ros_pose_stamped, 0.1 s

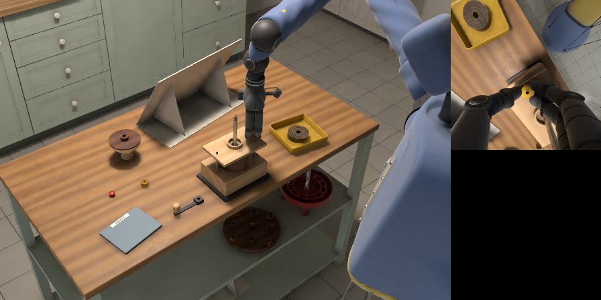R 619 -190 1019, 0 0 -100, -50 87 0, 14, tips 0 -19 176, 15 17 177, -15 18 177. Camera 23 1093 2122, 36 -67 -64, -87 -49 1
pose: {position: {x: 0.6193, y: -0.1905, z: 1.0193}, orientation: {x: -0.259, y: 0.966, z: 0.000, w: 0.001}}
gripper: {position: 0.0141}
thumb: {thumb_x: 0.0000, thumb_y: -0.0191, thumb_z: 0.1756}
index: {index_x: 0.0152, index_y: 0.0174, index_z: 0.1769}
middle: {middle_x: -0.0152, middle_y: 0.0176, middle_z: 0.1772}

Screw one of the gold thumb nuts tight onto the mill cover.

pose: {position: {x: 0.6185, y: -0.1903, z: 1.0189}, orientation: {x: -0.070, y: 0.998, z: 0.000, w: 0.001}}
gripper: {position: 0.0000}
thumb: {thumb_x: 0.0000, thumb_y: -0.0119, thumb_z: 0.1729}
index: {index_x: 0.0152, index_y: 0.0144, index_z: 0.1759}
middle: {middle_x: -0.0152, middle_y: 0.0131, middle_z: 0.1757}
